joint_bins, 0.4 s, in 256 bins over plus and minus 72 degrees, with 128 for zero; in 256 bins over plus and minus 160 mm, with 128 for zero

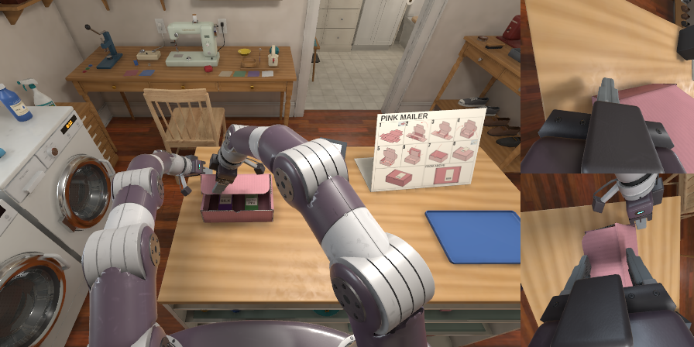R joints -28 34 27 60 22 38 -80, 549 131 1061, 22 38 -90, 97 1 24, 66. L joints 13 68 19 41 59 43 -62, 699 200 929, 48 -49 -73, -25 -87 42, 0. Torso joints 777. Base. Head 0 47. Camera 25 2 1653, 68 0 -73, 0 -100 0

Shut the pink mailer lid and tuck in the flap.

129 138 131 123 133 122 122 180 128 129 127 128 128 129 128 0 128 128 128 128 128 128
